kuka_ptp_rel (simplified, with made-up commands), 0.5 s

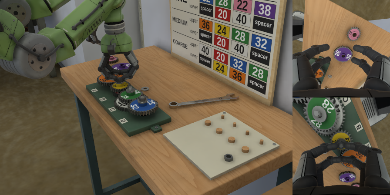R joints -27 -7 33 83 125 141 4, 426 -21 61, 0 0 -100, -85 53 0, 12, tips 18 -14 130, 18 14 131, -18 6 127, -18 -6 127. L joints 6 -11 51 73 120 147 -44, 479 240 106, 0 0 -100, 93 36 0, 55, tips 18 35 135, 18 -36 135, -18 -35 135, -18 35 135. Torso joints 809. Base. Camera 92 -864 466, 39 79 -47, 88 -47 -7

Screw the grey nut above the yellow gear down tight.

R: PTP_REL {A1 2.82, A2 3.91, A3 -8.63, A4 6.45, A5 -2.72, A6 3.64, A7 56.02}
R: GRIP(0.0)
R: SET_thumb({thumb_x 0.0, thumb_y -1.3, thumb_z 1.0})
R: SET_index({index_x 0.0, index_y 1.8, index_z 1.0})
R: SET_middle({middle_x 0.0, middle_y 1.3, middle_z 0.1})
R: SET_ring({ring_x 0.0, ring_y -1.0, ring_z 1.1})
L: PTP_REL {A1 -0.02, A2 -0.09, A3 0.07, A4 0.06, A5 -0.04, A6 0.04, A7 -0.02}
L: GRIP(55.0)
